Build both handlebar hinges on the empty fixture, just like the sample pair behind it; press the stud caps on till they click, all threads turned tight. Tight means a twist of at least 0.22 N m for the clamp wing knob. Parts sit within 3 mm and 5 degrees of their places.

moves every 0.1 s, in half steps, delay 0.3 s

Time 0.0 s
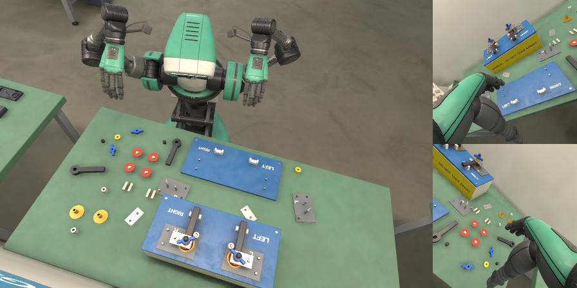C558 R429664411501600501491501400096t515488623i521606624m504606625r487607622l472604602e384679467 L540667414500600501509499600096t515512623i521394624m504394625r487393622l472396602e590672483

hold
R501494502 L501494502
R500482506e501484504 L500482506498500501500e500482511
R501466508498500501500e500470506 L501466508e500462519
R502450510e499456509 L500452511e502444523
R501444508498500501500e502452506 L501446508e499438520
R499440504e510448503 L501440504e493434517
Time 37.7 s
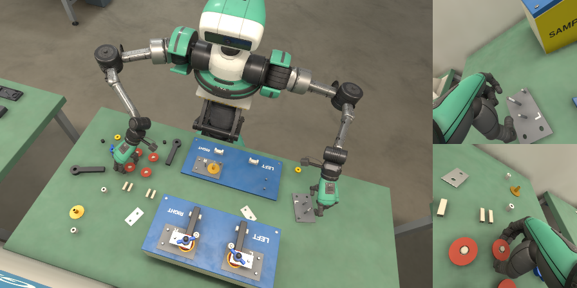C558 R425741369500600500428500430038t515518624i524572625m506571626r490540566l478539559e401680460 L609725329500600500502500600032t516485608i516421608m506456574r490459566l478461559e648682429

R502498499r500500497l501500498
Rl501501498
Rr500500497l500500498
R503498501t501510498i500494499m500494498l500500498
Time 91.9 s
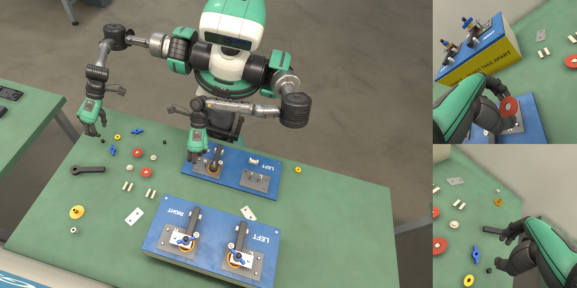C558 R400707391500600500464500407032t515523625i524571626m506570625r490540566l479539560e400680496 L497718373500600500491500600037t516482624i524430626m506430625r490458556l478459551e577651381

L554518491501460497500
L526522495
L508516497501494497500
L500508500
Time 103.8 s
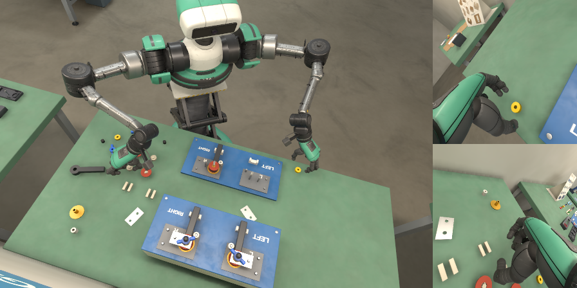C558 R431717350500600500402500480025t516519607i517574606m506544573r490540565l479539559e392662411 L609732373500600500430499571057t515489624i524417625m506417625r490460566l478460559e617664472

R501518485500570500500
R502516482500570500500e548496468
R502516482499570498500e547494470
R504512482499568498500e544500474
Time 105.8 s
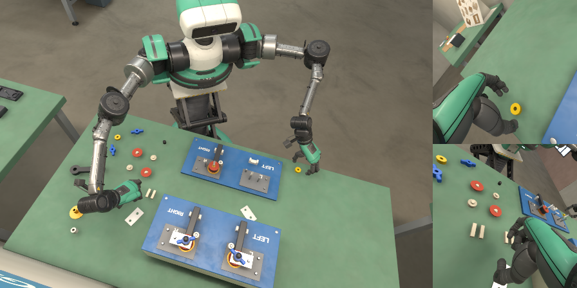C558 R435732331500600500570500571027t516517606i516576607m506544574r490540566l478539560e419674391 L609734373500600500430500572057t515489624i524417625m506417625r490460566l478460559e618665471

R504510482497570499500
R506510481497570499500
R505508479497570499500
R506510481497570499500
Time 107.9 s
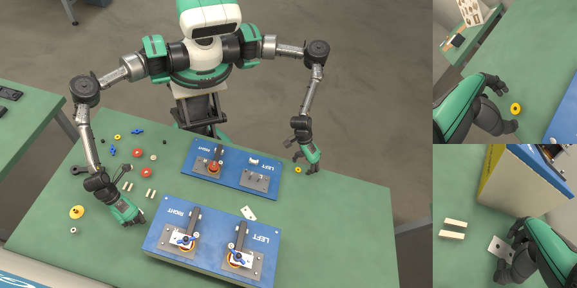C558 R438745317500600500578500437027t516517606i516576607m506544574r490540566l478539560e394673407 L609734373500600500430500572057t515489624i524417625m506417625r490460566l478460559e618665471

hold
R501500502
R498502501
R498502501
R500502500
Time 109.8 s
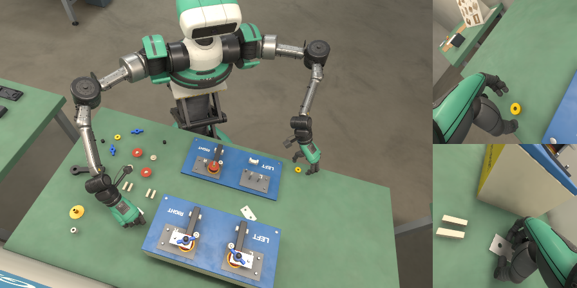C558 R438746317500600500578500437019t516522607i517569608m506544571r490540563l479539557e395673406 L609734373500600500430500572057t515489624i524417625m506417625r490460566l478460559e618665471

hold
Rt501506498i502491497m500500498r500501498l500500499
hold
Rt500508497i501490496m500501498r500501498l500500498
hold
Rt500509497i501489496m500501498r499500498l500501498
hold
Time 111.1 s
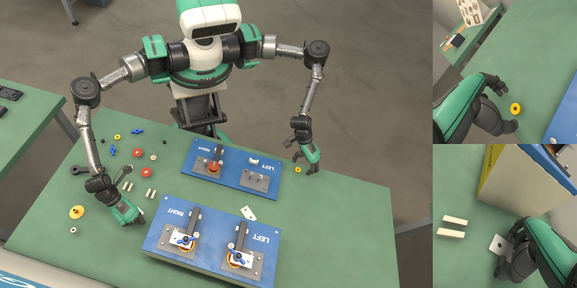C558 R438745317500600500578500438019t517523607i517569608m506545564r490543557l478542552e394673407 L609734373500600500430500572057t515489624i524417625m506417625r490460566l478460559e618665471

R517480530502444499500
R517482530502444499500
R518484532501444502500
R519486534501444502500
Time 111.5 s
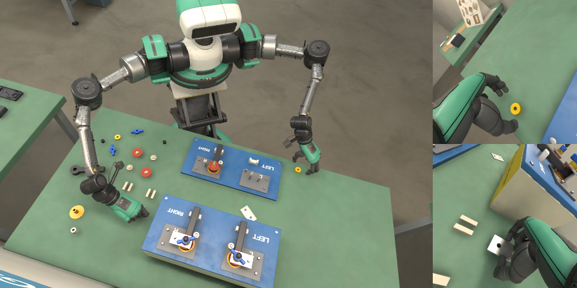C558 R441740322500600500595500469019t517523607i517569608m506545564r490543556l478542552e397673404 L609734373500600500430500572057t515489624i524417625m506417625r490460566l478460559e618665471

R520488533502444499500
R520490533502444499500
R518490532501444502500
R518488532501444502500
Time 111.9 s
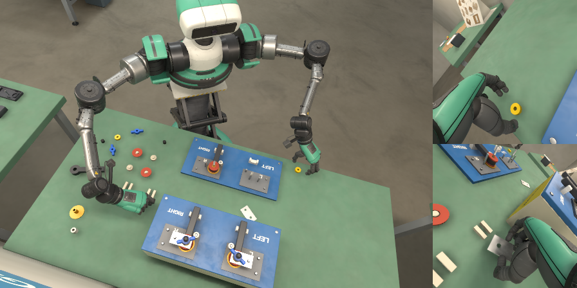C558 R445736328500600500600500509019t518523607i517569608m506545564r490543556l478542552e402674401 L609734373500600500430500572057t515489624i524417625m506417625r490460566l478460559e618665471

R519490534503444501500e532490482
R520490533503444501500
R520490533501444502500
R519492534501444502500
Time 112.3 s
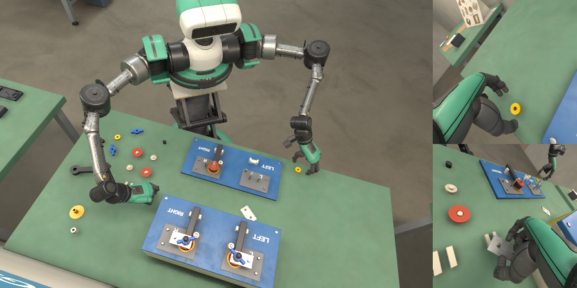C558 R449734335500600500588500548019t518523607i517569608m506545564r490543556l478542552e407673397 L609734373500600500430500572057t515489624i524417625m506417625r490460566l478460559e618665471

R519490534501444502500
R519490534502444499500
R520490533502444499500
R520490533501446502500
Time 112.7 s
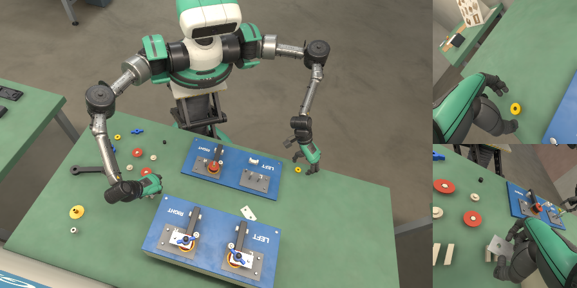C558 R453733342499600500561501579019t518523607i517569608m506545564r490543556l478542552e412671395 L609734373500600500430500572057t515489624i524417625m506417625r490460566l478460559e618665471

R520490533501446502500
R522490532501444502500e521484493
R523490530501444502500t499510496m500500499l500500499e521482494
R525490529501444502500
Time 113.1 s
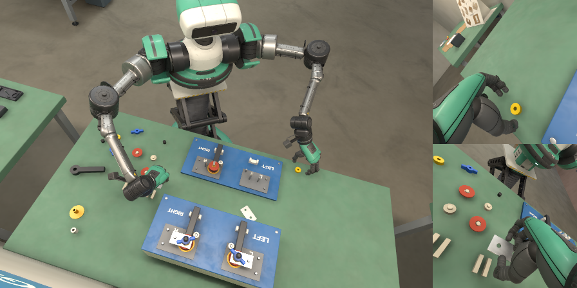C558 R457731349499600500525500597019t518523607i517569608m506545564r490543556l478542552e415670393 L609734373500600500430500572057t515489624i524417625m506417625r490460566l478460559e618665471

R525488529502444499500
R525490529502444499500
R527488527500446500500e520478497
R530488523501446502500e529466498
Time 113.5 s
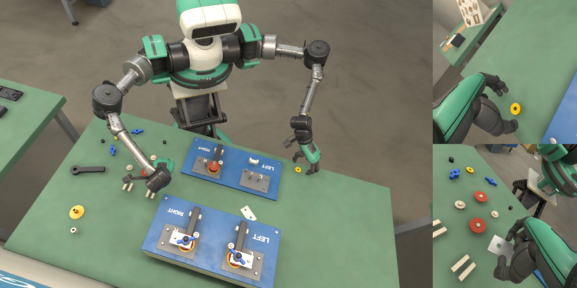C558 R463729355499600500484500599019t517523607i517569608m506545563r490543556l478542551e419667392 L609734373500600500430500572057t515489624i524417625m506417625r490460566l478460559e618665471

R532488523501444502500e531470497
R532488523500444500500e529470498
R531488521500444500500e527468503
R532488518500444500500e528474501
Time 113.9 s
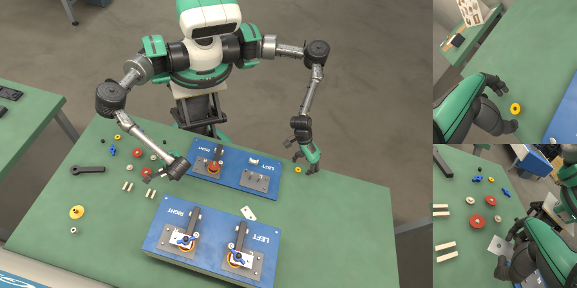C558 R468727360499600499446500584019t517523607i517569608m506545563r490543556l478542551e424661391 L609734373500600500430500572057t515489624i524417625m506417625r490460566l478460559e618665471

R533488516501446502500e524478502
R535488515500446500500e529470504
R535488515500444500500e529462509
R534488513500444500500
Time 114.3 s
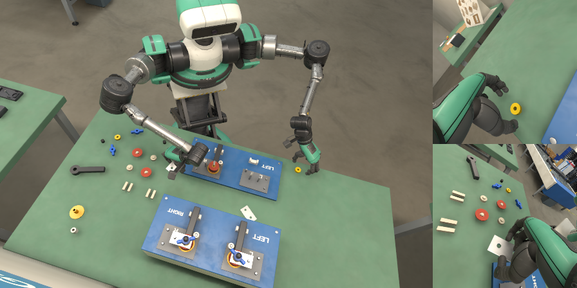C558 R475725364500600499417500556019t517523607i517569608m506545563r490543556l478542551e430656392 L609734373500600500430500572057t515489624i524417625m506417625r490460566l478460559e617665471

R536486511500444500500
R535488509500444500500
R537488508500444500500
R537488508500446500500
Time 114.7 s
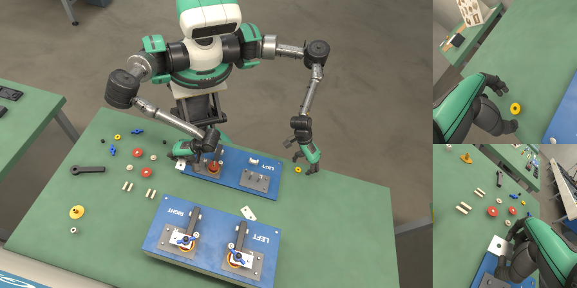C558 R483722366500600499402500518019t517523607i517569608m506545563r490543556l478542551e435650393 L609734373500600500430500572057t515489624i524417625m506417625r490460566l478460559e618665471

R538488505500446500500
R536488506498444501500e507482508
R536490506499444498500e505482509
R536490506500444500500
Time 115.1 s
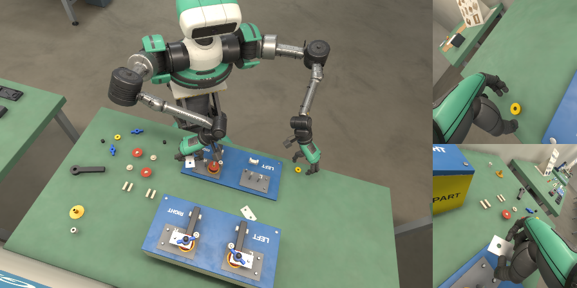C558 R490720368500600499402500478019t517523607i517569608m506545563r490543556l478542551e438648393 L609734373500600500430500572057t515489624i524417625m506417625r490460566l478460559e618665471

R538490505500444500500
R538492505500444500500
R529494504499458498500
R514496503499478498500
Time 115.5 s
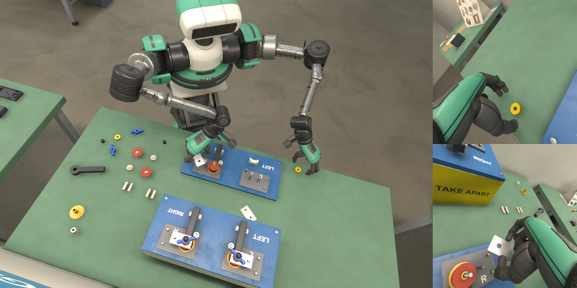C558 R498718369500600500419500441019t517523607i517569608m506545563r490543556l478542551e439645395 L609734373500600500430500572057t515489624i524417625m506417625r490460566l478460559e618666471

hold
hold
hold
R516498503500478500500
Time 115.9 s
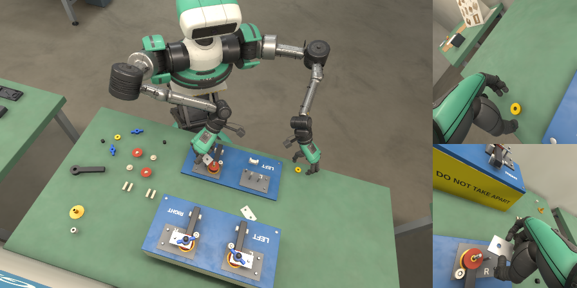C558 R503717370501600500437500422019t517523607i517569608m506545563r490543556l478542551e438644395 L609734373500600500430500572057t515489624i524417625m506417625r490460566l478460559e618666471

R531500504500456500500
R534506505500446500500
R527514505500448500500
R516518503500466500500
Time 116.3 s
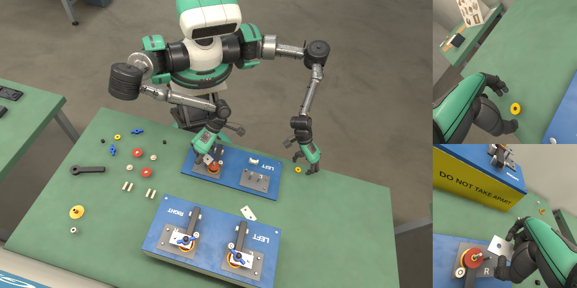C558 R506717370501600500445501416019t517523607i517569608m506545563r490543556l478542551e437644395 L609734373500600500430500572057t515489624i524417625m506417625r490460566l478460559e618666471

R507518502
R500512500499498498500
hold
hold
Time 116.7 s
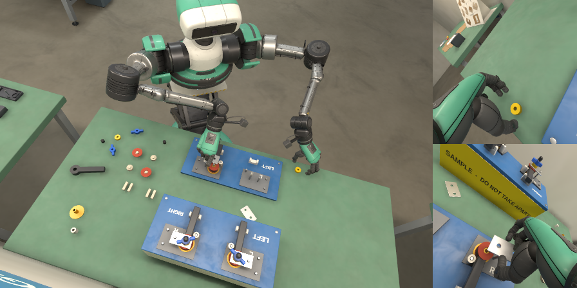C558 R510720370501600500472501404019t517523607i517569608m506545563r490543556l478542551e435646395 L609734373500600500430500572057t515489624i524417625m506417625r490460566l478460559e618666471

hold
hold
hold
R500500500497498492500
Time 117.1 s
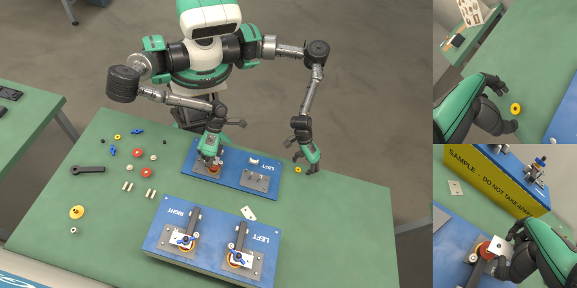C558 R510721370502600500472501404019t517523607i517569608m506545563r490543556l478542551e435646395 L609734373500600500430500572057t515489624i524417625m506417625r490460566l478460559e618666471

R498500501494498483500e474498505
R496502501493498479500
R496502501493498479500
R498504501494498479500
R498502501494498479500
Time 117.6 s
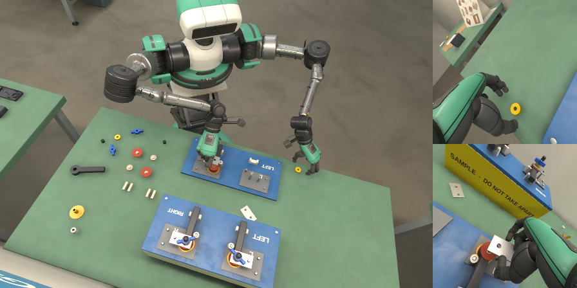C558 R511722370509600497473500404019t517523607i517569608m506545563r490543556l478542551e431646395 L609734373500600500430500572057t515489624i524417625m506417625r490460566l478460559e618665471

R498504501495498487500
R498506501
R500506500
R500506500
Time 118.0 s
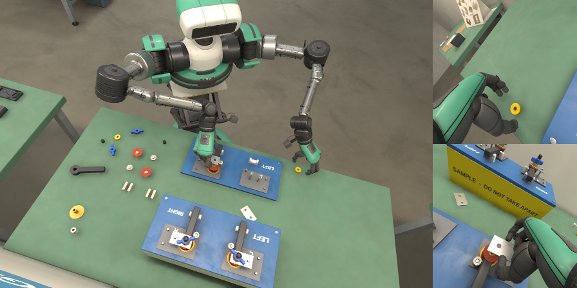C558 R511722370524597493474499403019t517523607i517569608m506545563r490543556l478542551e424649396 L609734373500600500430500572057t515489624i524417625m506417625r490460566l478460559e618665471

R500504500
R500504500
R500504500
R500506500
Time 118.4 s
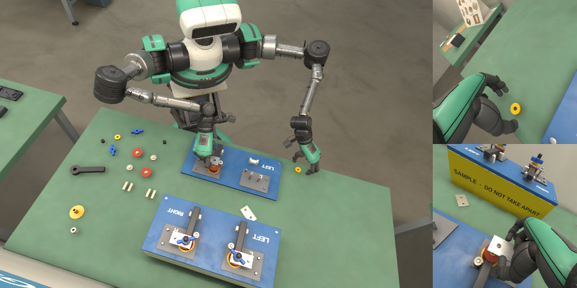C558 R511724370524597492475499403019t517523607i517569608m506545563r490543556l478542551e425649395 L609734373500600500430500572057t515489624i524417625m506417625r490460566l478460559e618665471

R500506500
R500508500
R500508500
R501508502
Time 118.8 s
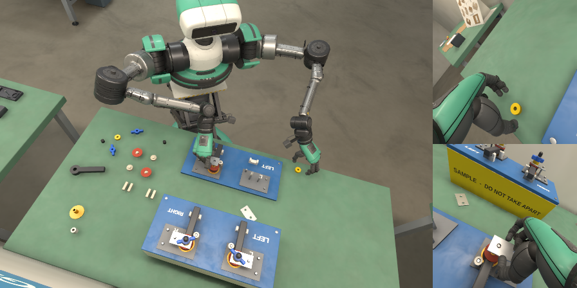C558 R511725370524597492475499403019t517523607i517569608m506545563r490543556l478542551e425650395 L609734373500600500430500572057t515489624i524417625m506417625r490460566l478460559e618665471

R499508503
R498510501
R500510500
R500508500
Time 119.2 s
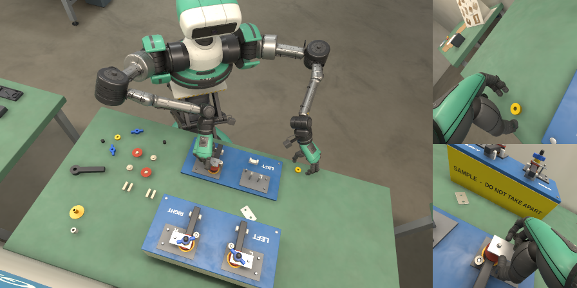C558 R511727370524597492475498403019t517523607i517569608m506545563r490543556l478542551e426651395 L609734373500600500430500572057t515489624i524417625m506417625r490460566l478460559e618665471

R500508500
R499508503
hold
hold
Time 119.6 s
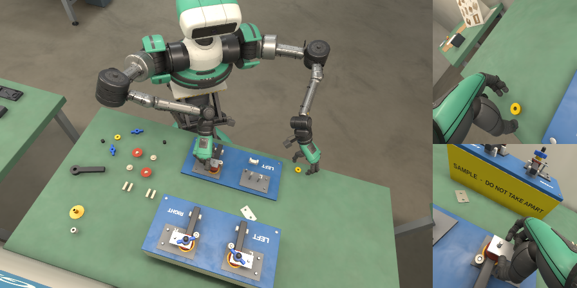C558 R511729370524597492475499403019t517523607i517569608m506545563r490543556l478542551e426652394 L609734373500600500430500572057t515489624i524417625m506417625r490460566l478460559e618665471

R500500500
hold
hold
R500500500
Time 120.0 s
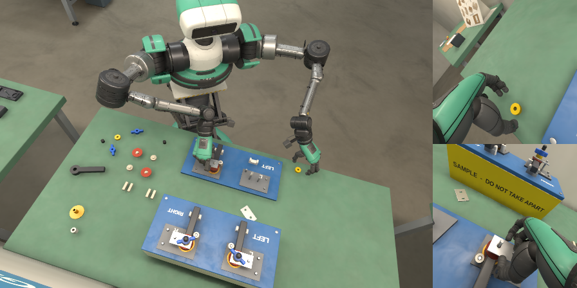C558 R510730370524597492475499403019t517523607i517569608m506545563r490543556l478542551e426652394 L609734373500600500430500572057t515489624i524417625m506417625r490460566l478460559e618665471

R500500500501500502500t498510496
R500502500
R500502500501500502500
R500504500
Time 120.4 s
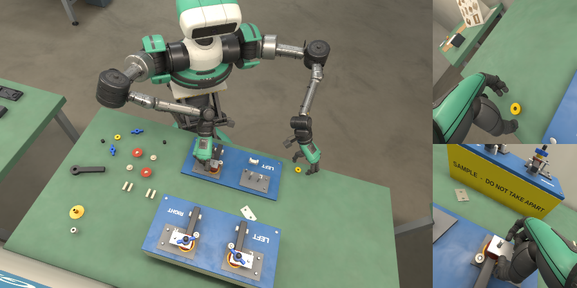C558 R510730370524597493475499403019t516523607i517569608m506545563r490543556l478542551e426652394 L609734373500600500430500572057t515489624i524417625m506417625r490460566l478460559e618665471

R500504500
R500506500
R500506500
R500510500
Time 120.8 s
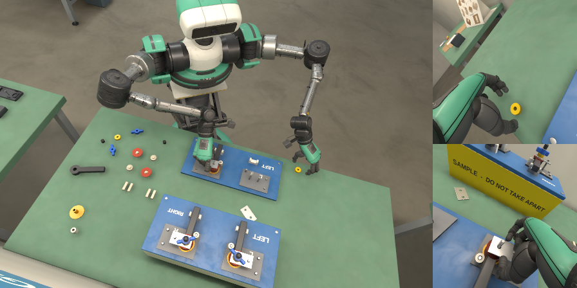C558 R511731370523597493475499403019t515523607i517569608m506545563r490543556l478542551e427652393 L609734373500600500430500572057t515489624i524417625m506417625r490460566l478460559e618665471

R500500500t501510497i502487495
hold
hold
hold
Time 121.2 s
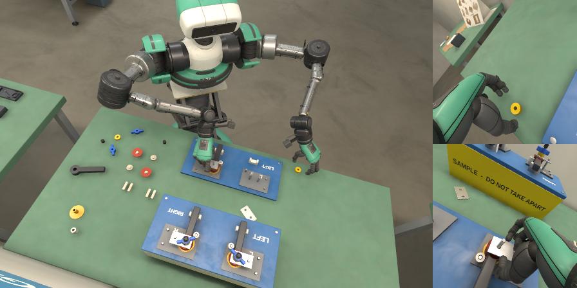C558 R511732370523597493475499403019t515523607i517569608m506545563r490543556l478542551e427653393 L609734373500600500430500572057t515489624i524417625m506417625r490460566l478460559e618666471

hold
hold
R500492500t501511495
R498486501
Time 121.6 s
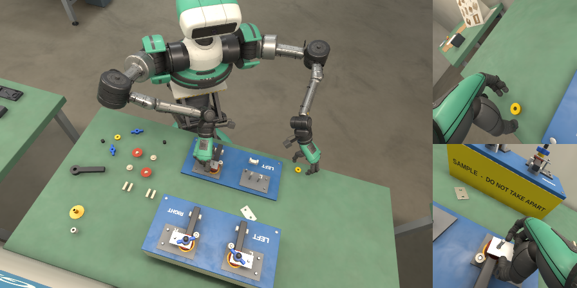C558 R511731369523597493475499403019t515523608i517568608m506545563r490543556l478542551e427653393 L609734373500600500430500572057t515489624i524417625m506417625r490460566l478460559e618665471

hold
hold
hold
hold
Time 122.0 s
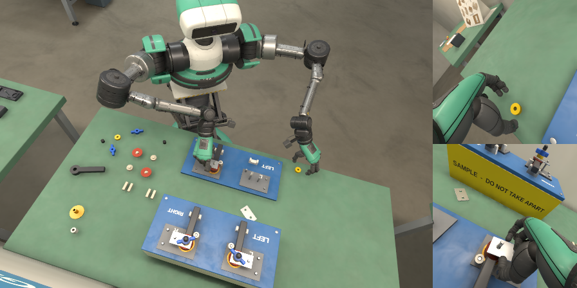C558 R510730369523597493475499403019t515523607i517568608m506545563r490543556l478542551e426652394 L609734373500600500430500572057t515489624i524417625m506417625r490460566l478460559e618665471

hold
R501498502499500496500
R501500502498502488500
R498502501496504484500
R496502501496506482500
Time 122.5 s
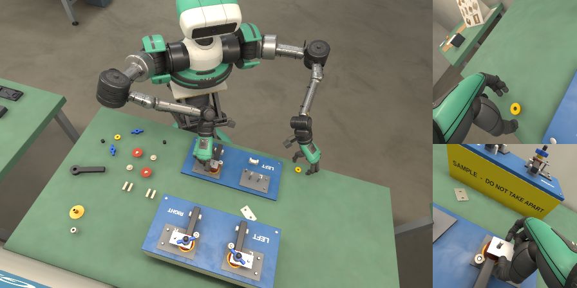C558 R510730369523597493475499403019t515523607i517569608m506545563r490543556l478542551e426652394 L609734373500600500430500572057t515489624i524417625m506417625r490460566l478460559e618665471

R498500501496504484500
R500502500
R500502500
R500504500
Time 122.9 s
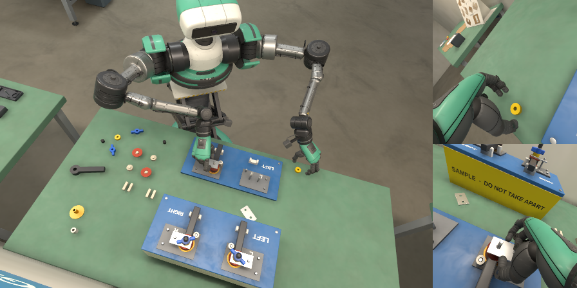C558 R511730370533594489472499404019t515523607i517569608m506545563r490543556l478542551e422655394 L609734373500600500430500572057t515489624i524417625m506417625r490460566l478460559e618665471

R500504500
R500506500t502511496
R500506500
R500506500
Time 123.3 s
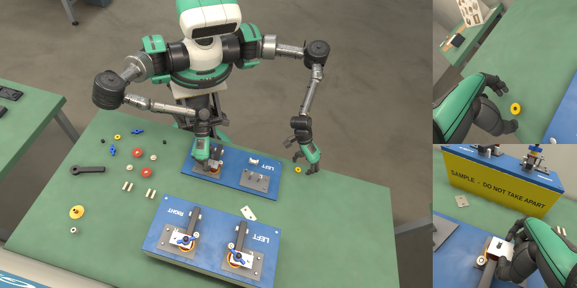C558 R511731369535593489471499404019t515523607i517569608m506545563r490543556l478542551e422655394 L609734373500600500430500572057t515489624i524417625m506417625r490460566l478460559e618665471

R500506500
R500508500
R500508500
R500506500
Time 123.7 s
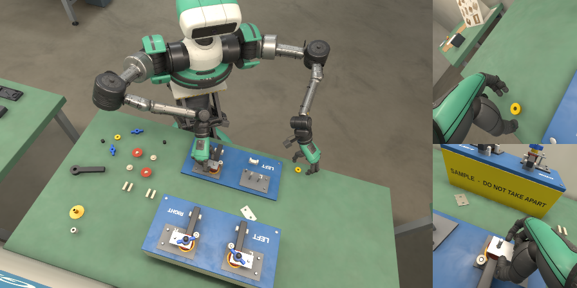C558 R511732369535593489472499404019t516523607i517568608m506545563r490543556l478542551e422656394 L609734373500600500430500572057t515489624i524417625m506417625r490460566l478460559e618665471

R500504500
hold
hold
R500504500
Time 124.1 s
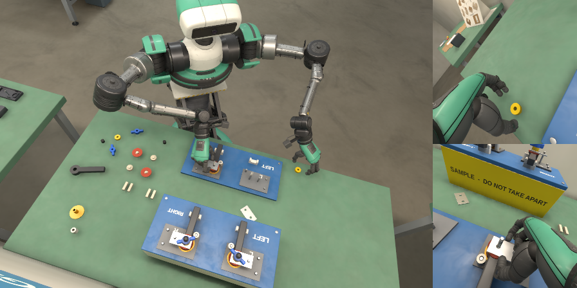C558 R511734369535593489472499404019t516523607i517568608m506545563r490543556l478542551e423657393 L609734373500600500430500572057t515489624i524417625m506417625r490460566l478460559e618665471

R500506500
hold
hold
Rt500505498i501494497 L500516500t500495500i500506500m500505500
